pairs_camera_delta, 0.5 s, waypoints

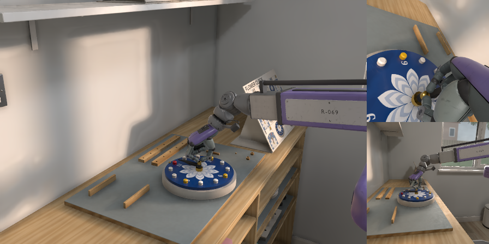R 54 139 1276, -1 94 34, -98 6 -19, 0, tips 18 36 105, 20 57 104, 7 32 70, -8 29 64, -17 31 57. Base. Camera 650, 1 -94 -34

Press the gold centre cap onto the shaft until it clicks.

position x=+0 y=-10 z=-3 grip=+2 thumb thumb_x=+0 thumb_y=-6 thumb_z=+1 index index_x=-1 index_y=+7 index_z=+1 middle middle_x=+0 middle_y=+2 middle_z=+9 ring ring_x=-1 ring_y=+1 ring_z=+8 little little_x=+0 little_y=-1 little_z=+5 | base forward=+0 left=+0 turn_left=+0.0
